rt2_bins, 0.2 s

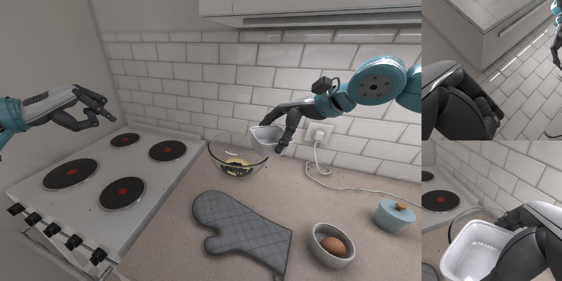R 538 -157 246, -6 47 -88, 99 13 0, 89, tips 16 -6 124, 21 100 125, 4 96 125. L 517 242 310, 51 -59 -63, -33 54 -77, 0, tips 21 -44 80, 17 -48 124, 6 -43 75. Base. Head 0 31. Camera 162 2 466, 85 0 -52, 0 -100 0

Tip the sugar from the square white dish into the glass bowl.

0 128 128 128 128 128 128 58 128 128 128 128 128 128 128 128 128 128 128 128 128 128 128 255 128 128 128 128 128 128 128 128 128 117 97 125 128 128
